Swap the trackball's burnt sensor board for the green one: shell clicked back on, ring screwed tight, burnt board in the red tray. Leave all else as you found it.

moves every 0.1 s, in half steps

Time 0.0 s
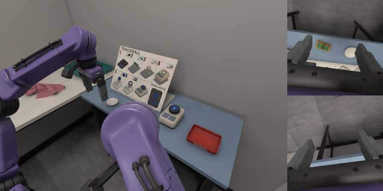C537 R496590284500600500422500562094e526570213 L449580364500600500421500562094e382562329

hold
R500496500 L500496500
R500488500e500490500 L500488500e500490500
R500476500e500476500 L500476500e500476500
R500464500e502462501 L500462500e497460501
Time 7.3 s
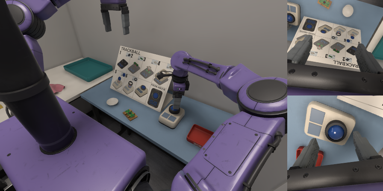C537 R538607381500600500512500599075e561540302 L470528408500600500417500556094e406511368

R502520501
R501538503
R501558503
R499564502e509530510
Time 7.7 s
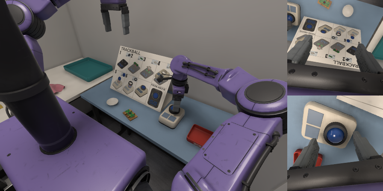C537 R538612382500600500512500599075e562542303 L470528408500600500417500556094e406511368

R500558500
R500546500
R500528500
hold
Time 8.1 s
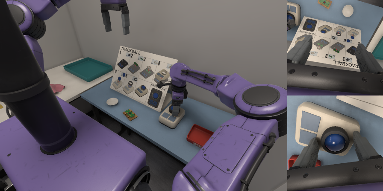C537 R538619382500600500512500599075e563545304 L470528408500600500417500556094e406511368

hold
hold
R501500498500500500473
hold
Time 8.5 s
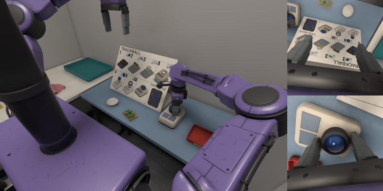C537 R538620382500600500512500599058e563546304 L470528408500600500417500556094e406511368

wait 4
R500502500
R500504500500494500500
R500504500500456500500
R500504500500412500500e516530498
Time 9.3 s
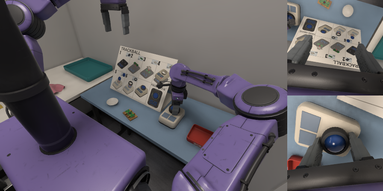C537 R538620382500600500508500600058e563546304 L470528408500600500417500556094e406511368

R500504500500374500500
R500504500500356500500e523550497
R500504500500350500500
R500504500500350500500e519550497
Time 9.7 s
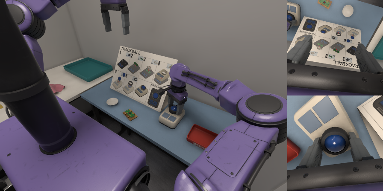C537 R538620382500600500442500581058e566552304 L470528408500600500417500556094e406511368

R500504500500350500500
R500504500500350500500e517552496
R500504500500348500500
R500504500500348500500e510550502
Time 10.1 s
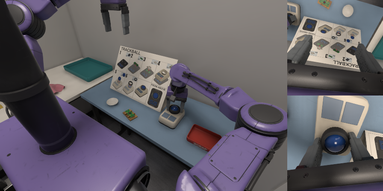C537 R538620382500600500401500514058e568559304 L470528408500600500417500556094e406510368

R500504500500348500500
R501504498500348500500e506548502
R501504498500348500500
R501504498500348500500e503548503
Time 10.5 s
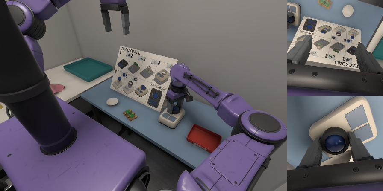C537 R538620382500600500422500438058e569566304 L470529408500600500417500556094e406511368

R500504500500350500500e501550503 Le497496501
R500504500500350500500
R500504500500350500500e499546502
R500504500500348500500e497548503
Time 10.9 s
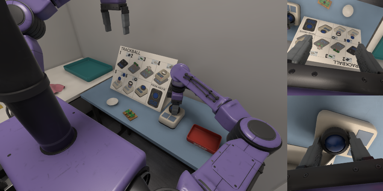C537 R538620382500600500491500400058e569572304 L470528408500600500417500556094e406511368

R500504500500348500500
R501504498500348500500e494548504
R501504498500350500500
R501504498500350500500e490552504
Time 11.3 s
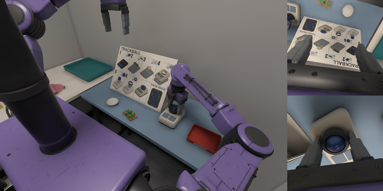C537 R538619382500600500566500425058e568579305 L470528408500600500417500556094e406511368

R501504498501348498500
R501504498501356498500e487548505
R500504500500394500500
R500504500500438500500
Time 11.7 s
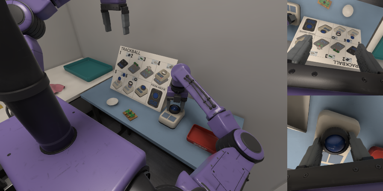C537 R538619382500600501600500491058e567586306 L470528408500600500417500556094e406511368

hold
hold
hold
hold
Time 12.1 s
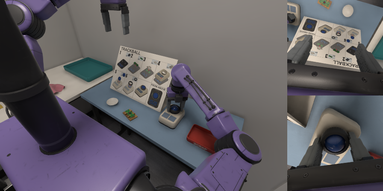C537 R538619382500600501600500502058e566587306 L470528408500600500417500556094e406511368

R501502498
R501500498498500499510
hold
hold
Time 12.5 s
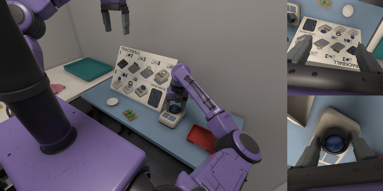C537 R538620382500600500600500502068e566587306 L470528408500600500417500556094e406511368

hold
R500498500500506500500
R500500500500542500500
R500500500502582501500e508478497
R500500500502616501500
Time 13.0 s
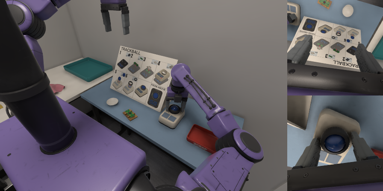C537 R538619382500600500599500486068e567585306 L470528408500600500417500556094e406511368

R500500500500632500500e508468497
R500498500500638500500
R500498500500640500500
R500498500500640500500e509456495
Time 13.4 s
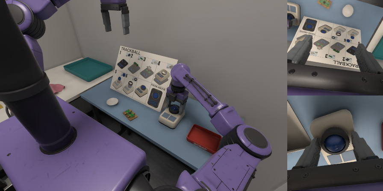C537 R538619382500600500565500424068e568579305 L470528408500600500417500556094e406510368

R500500500500640500500 Le500502500
R500500500500640500500e503466497
R500498500500640500500
R500500500500640500500e502466494
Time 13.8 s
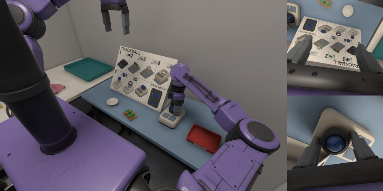C537 R538619382500600500504500400068e569572304 L470528408500600500417500556094e406511368

R500500500500640500500
R500500500502640501500e500460496
R500498500502640501500
R500498500502640501500e497460497
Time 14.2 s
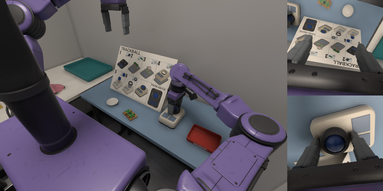C537 R538620382500600500427501431068e569566304 L470528408500600500417500556094e406511368

R500498500499640502500
R500500500499640502500e494464499
R500500500499640502500
R500500500500640500500e492464499
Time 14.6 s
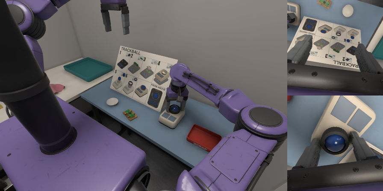C537 R538619382500600500400500491068e568560304 L470528408500600500417500556094e406511368

R500498500500640500500
R500498500500640500500e487460499
R500498500500640500500
R501500498500640500500e486460498
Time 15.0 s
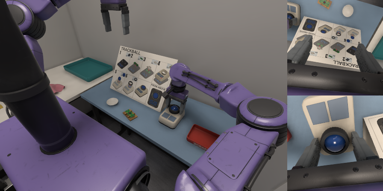C537 R538619382500600500428500569068e566553304 L470528408500600500417500556094e406511368

R501500498500640500500
R500500500502638501500e483460499
R500500500502632501500
R500498500502598501500
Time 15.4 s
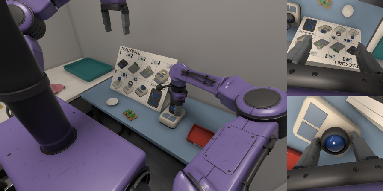C537 R538619382500600500494500600068e563546304 L470528408500600500417500556094e406511368

R500498500500556500481
hold
R500500500500506500500
hold
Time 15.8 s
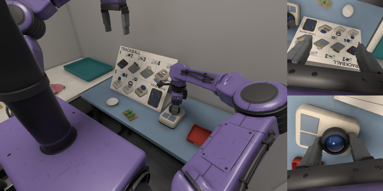C537 R538619382500600500518500598058e562543304 L470528408500600500417500556094e406511368

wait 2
R500502500
R500504500500492500500e506512501
R500504500500458500500e511520500
R500504500500416500500
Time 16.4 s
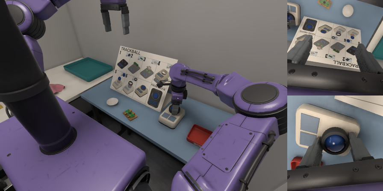C537 R538619382500600500514500599058e562544304 L470528408500600500417500556094e406511368

R500504500500384500500e520540498
R500504500500366500500
R500504500500362500500e522550499
R500504500500360500500
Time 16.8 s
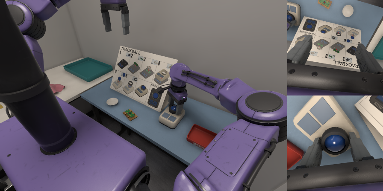C537 R538619382500600500451500587058e565550303 L470528408500600500417500556094e406511368

R500504500500358500500e517548501
R500504500500358500500
R500504500500358500500e513546501
R500504500500358500500e513550501
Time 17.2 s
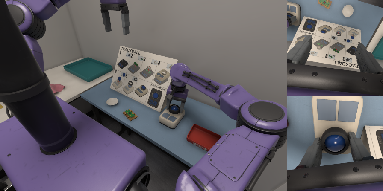C537 R538619382500600500405500530058e567557303 L470528408500600500417500556094e406511368

R500504500500358500500
R500504500500358500500e508546501
R500504500501358498500
R500504500501358498500e506548502
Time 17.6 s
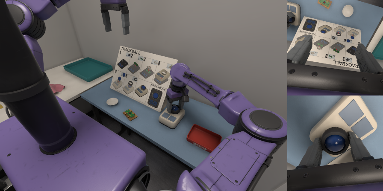C537 R538619382500600500410500456058e569563304 L470528408500600500417500556094e406511368

R500504500501358498500
R500504500501360498500e500546504
R500504500501360498500 Le503504499
R500504500501358498500e498546504
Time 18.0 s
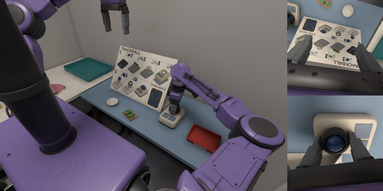C537 R538619382500600500464500407058e569570304 L470529408500600500417500556094e406511368

R500504500500358500500
R500504500500358500500e497546503
R500506500500358500500
R500506500500358500500e496546500
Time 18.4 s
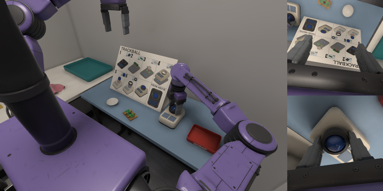C537 R538619382500600500530500404058e569576305 L470528408500600500417500556094e406511368

R500506500500358500500
R500506500500358500500e493546501
R500506500500358500500e490548504
R500504500500366500500
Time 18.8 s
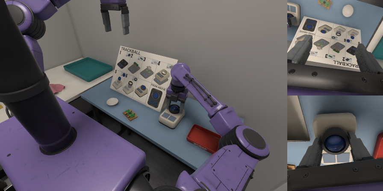C537 R538619382500600500591500460058e568582305 L470528408500600500417500556094e406511368

R500502500500400500500
R501500498
R500498500
R500494500
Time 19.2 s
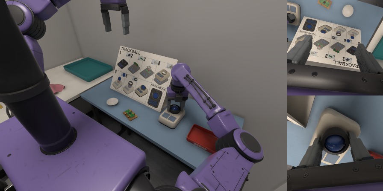C537 R538619382500600500600500500058e567585306 L470528408500600500417500556094e406511368

R500492500
R500490500
hold
hold
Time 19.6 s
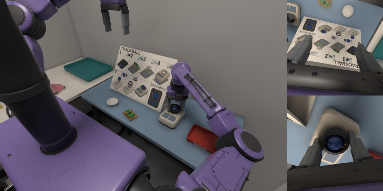C537 R538618382500600500600500502058e567584306 L470528408500600500417500556094e406511368

hold
hold
R498478499e498492504
R496458494e500480504
R483452473500506500500
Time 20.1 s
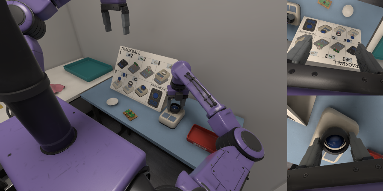C537 R538615382500600500600500502058e567583306 L470528408500600500417500556094e406511368

R467462449500514500500
R451488422500524500500
R440508405499532502500
R437530399497538501500e533498449
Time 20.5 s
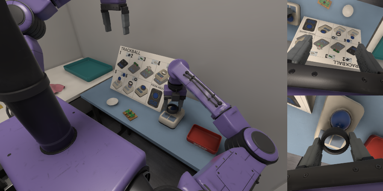C537 R532611372501600501600499492058e571579301 L470528408500600500417500556094e406511368

R437544399497540501500e526508455
R440560405497540501500
R447570416497536501500
R461572438499528502500
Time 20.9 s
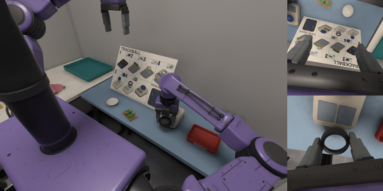C537 R522619358501600501596500471058e575581294 L470528408500600500417500556094e406511368

R474568459499520502500
R487554479e498534488
R493542491
hold
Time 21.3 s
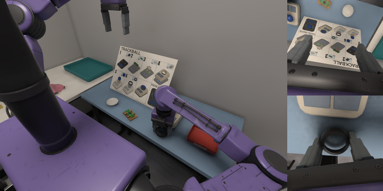C537 R519629352500600500593500463058e575586291 L470528408500600500417500556094e406511368

hold
R500504500
R500502500500500500511
hold
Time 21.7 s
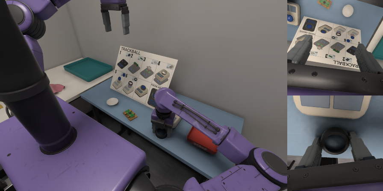C537 R519630352500600500593500463069e575587291 L470528408500600500417500556094e406511368

hold
hold
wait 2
R500480500 L508516491497510503500
R502458501500502500500 L518534479493524506500
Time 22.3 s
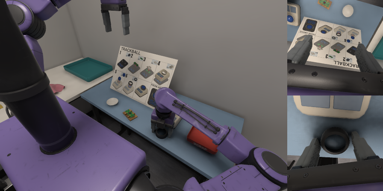C537 R519629352500600500593500463069e575587291 L470529407500600499418500557094e406511368

R508430512500508500500 L533560464488546512500
R517412527500516500497e498442519 L542578453484566517487
R533408551500526500500 L547592446481586524500
R546414570500532500500 L547596446479598530472
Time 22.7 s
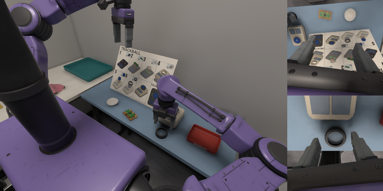C537 R522616357500600500589500455066e575579293 L477541400488599494443499582067e409513372

R557430590500538500500 L545592450481606535500e571518513
R564446599500540500500 L544588453485608539482e580512497
R565464602500540500500 L541582459493608541500e580504482
R565478597500534500500 L540578463500608541484e573502477
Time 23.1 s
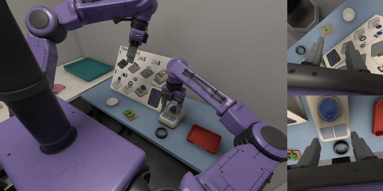C537 R530608370500600500579500439066e572571300 L483554394468595498491499600048e420515373

R553496579501526498500 L538574468505608539500e563504479
R539510560503518499500 L540572472510610539485e555508484
R522514535 L541572474517610538500e546518500
L546570474522610535491e538520508
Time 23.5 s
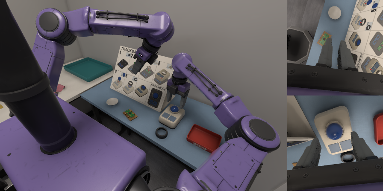C537 R538609381500600500571500430066e568571305 L490567389455584530555499584006e430516370

L550570474526610531500e531532524
L555568473530610526494e527542538
L559570473535610519500e525560554
L562570472538610514500e523576564
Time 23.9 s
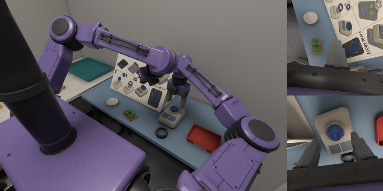C537 R538609382500600501571500429066e568572305 L498578385472570566592500539000e435522374

L568572468538610508500e521580563
L573574462540610502500e517592566
L578580455539610495500e517616572
R500500500 L579586447539610490500e510644578
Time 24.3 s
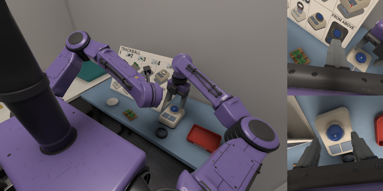C537 R538609382500600501571500429066e568572305 L508588380510555583599500488000e439535384

L580588441534604486500e504660571
L574588438531592483500e498646556
L563574444522574483500e497606532
L547560455516554487500e497566518
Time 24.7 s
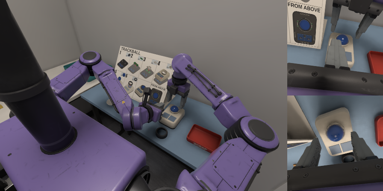C537 R538609382500600501571500429066e568572305 L520601371555539574580500440000e440558394

L530538471509532493500
hold
L504510495501506498500
hold
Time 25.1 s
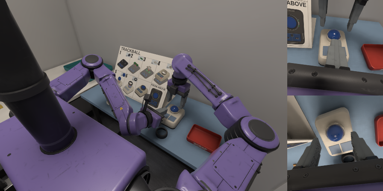C537 R538609382500600501571500429066e568572305 L524606367566534567571500430000e440562395

hold
L499500502
hold
R500508500
R500524500
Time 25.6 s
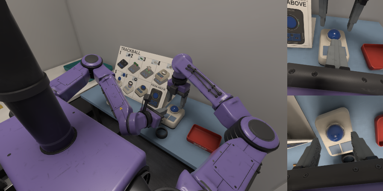C537 R538609382500600501571500429066e568572305 L523606367566534567571500429000e439562395

R500542500
R500554500
R500554500e501534498
R500546500e498534499
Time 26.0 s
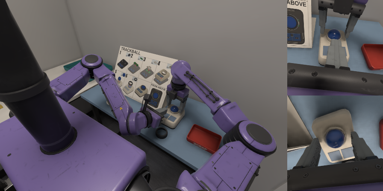C537 R538617382500600500571500429066e569576305 L523606367566534567571500429000e439562395

R498532499
hold
hold
hold
